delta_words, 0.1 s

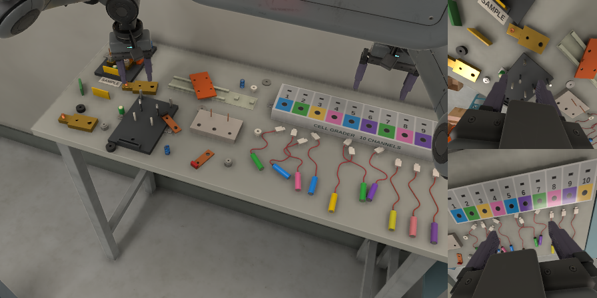R 374 634 718, 0 100 0, 94 0 -33, 94. L -210 708 830, 0 100 0, 99 0 17, 54. Base. Camera 819, 2 77 64, 100 -2 0

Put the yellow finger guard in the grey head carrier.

R right 0 L left 40 down 15 away 12 ccw 21 close 37 B500500500
